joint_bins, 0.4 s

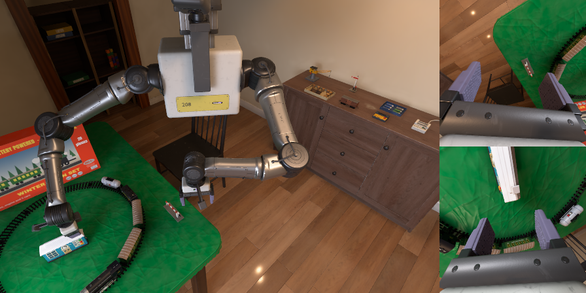R joints 29 69 -66 81 68 -73 78, 333 -574 187, -30 -16 -94, -84 -42 34, 66. L joints 66 12 -90 108 -114 93 -85, 378 -46 363, 0 0 -100, 0 -100 0, 94. Torso joints 658. Base. Camera 991 -19 1151, -75 7 -66, 10 100 0

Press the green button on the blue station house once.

129 130 129 132 129 125 129 180 128 128 128 128 128 128 128 255 128 128 128 128
